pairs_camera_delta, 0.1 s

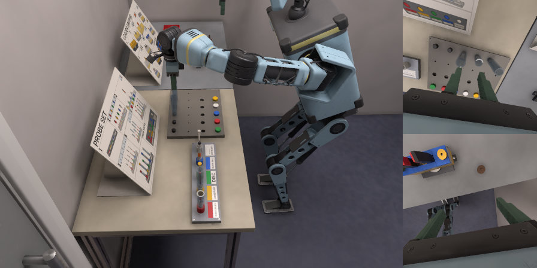R 109 -676 1697, 0 71 71, -2 -71 71, 110. L -114 -209 1322, 0 71 70, -5 -70 71, 35. Base. Camera 935, 0 -71 -70

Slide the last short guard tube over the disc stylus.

R: position x=+0 y=+0 z=+0 | L: position x=-6 y=+6 z=+38 rotation rx=+0.1 ry=+1.1 rz=+1.0 | base forward=+0 left=+0 turn_left=+0.0
